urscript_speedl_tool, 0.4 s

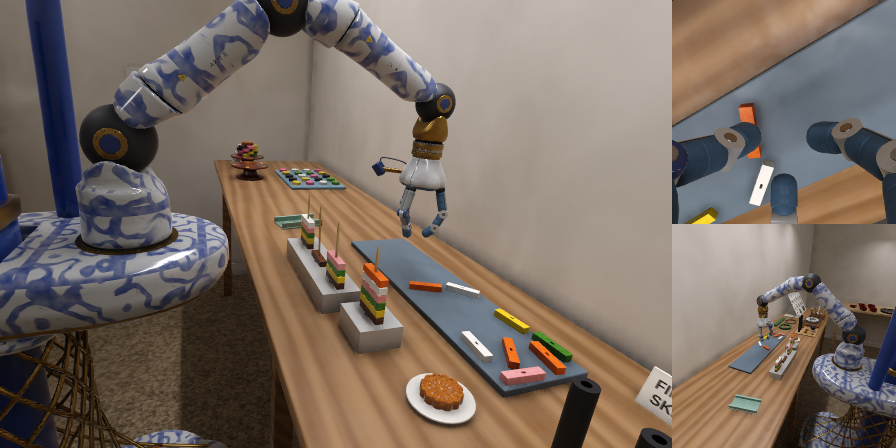R 182 253 784, -3 100 -1, 66 3 75, 34, tips 0 -25 147, 22 12 146, -21 12 147. Base. Camera 383, 2 31 95, 100 -7 0

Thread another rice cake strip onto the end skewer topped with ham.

speedl(in_tool([-0.212, 0.068, 0.109, -0.05, -0.02, -0.39]), a=5)
rq_move(194)
set_thumb([0.000, 0.000, 0.000])
set_index([0.000, 0.000, 0.000])
set_middle([0.000, 0.000, 0.000])
set_base([0.000, 0.000, 0.000])
